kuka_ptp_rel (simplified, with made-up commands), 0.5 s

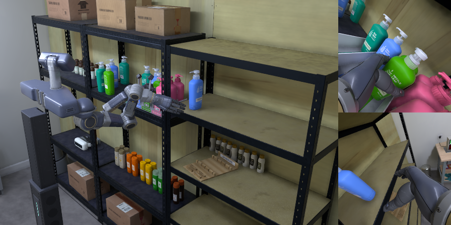R joints 0 76 40 109 -34 -94 37, 502 -480 488, 87 4 -48, 5 -100 0, 96, tips 15 -12 123, 21 105 125, 4 107 125, -13 107 122, -28 105 102. L joints -38 64 1 61 -53 -62 123, 712 -91 441, 85 -47 -21, -48 -87 0, 96, tips 13 5 124, 21 -108 123, 4 -114 124, -13 -113 120, -29 -106 101. Torso joints 831. Base. Camera -719 -1772 1139, 62 69 -37, 74 -67 0

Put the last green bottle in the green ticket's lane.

L: PTP_REL {A1 0.01, A2 -0.03, A3 0.01, A4 0.08, A5 0.02, A6 -0.01, A7 -0.04}
L: SET_index({index_x 0.0, index_y -0.6, index_z 0.1})
